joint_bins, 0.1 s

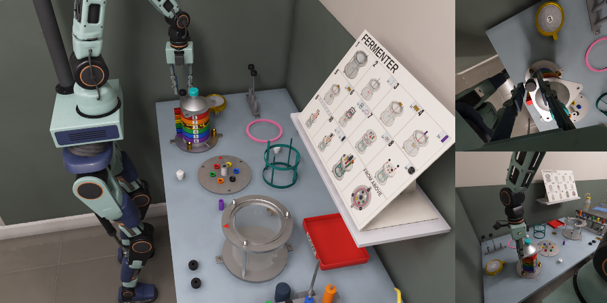R joints -14 11 10 134 -3 36 125, 329 129 207, -1 0 -100, 99 -16 -1, 35. Torso joints 430. Base. Camera 235 -1204 1065, 15 73 -67, 98 -20 0

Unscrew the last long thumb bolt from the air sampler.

125 128 125 128 129 128 149 1 128 128 128 128
